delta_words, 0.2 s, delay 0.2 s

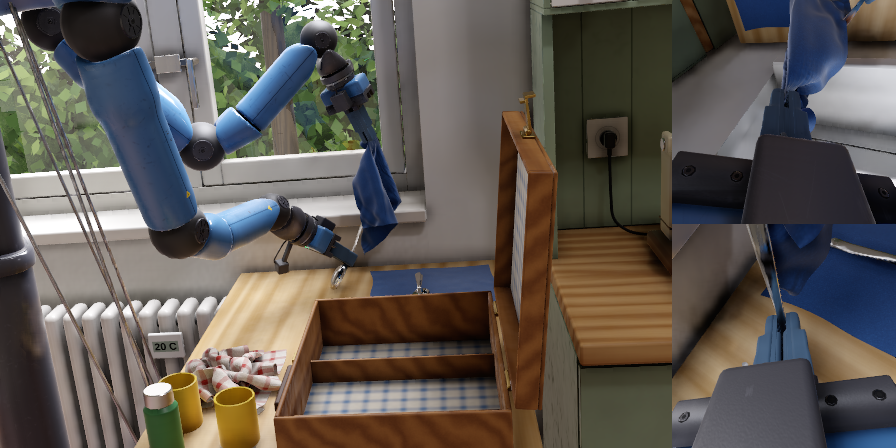R -31 599 1760, 64 64 43, 56 0 -83, 6. L 34 342 1787, 37 93 8, -85 30 43, 2. Base. Camera 659, -3 28 96, 100 10 0

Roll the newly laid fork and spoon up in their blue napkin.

R right 0 tipaway 0 close 6 L right 8 up 7 away 2 tipaway 0 close 2 B500500500
